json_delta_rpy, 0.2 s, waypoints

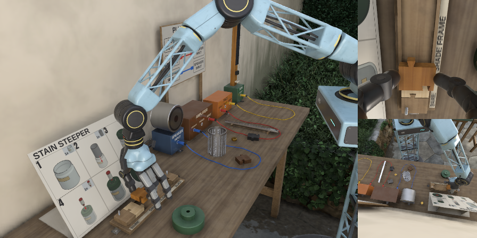R 776 312 73, -3 0 -100, -93 35 3, 50, tips 0 -38 176, 30 95 176, 0 35 177, -30 95 176. Camera 452 1069 690, 21 -89 -40, -97 -22 -3

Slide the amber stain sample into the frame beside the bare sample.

{"arm": {"position": {"x": -0.7, "y": -1.3, "z": -2.2}, "rotation": {"roll": 0.9, "pitch": -0.4, "yaw": 0.0}, "grip": 0.23, "thumb": {"thumb_x": 0.0, "thumb_y": 19.7, "thumb_z": -5.0}, "index": {"index_x": 0.0, "index_y": -0.3, "index_z": 0.1}, "middle": {"middle_x": 0.0, "middle_y": -28.6, "middle_z": -8.5}, "ring": {"ring_x": 0.0, "ring_y": 0.7, "ring_z": -0.2}}}
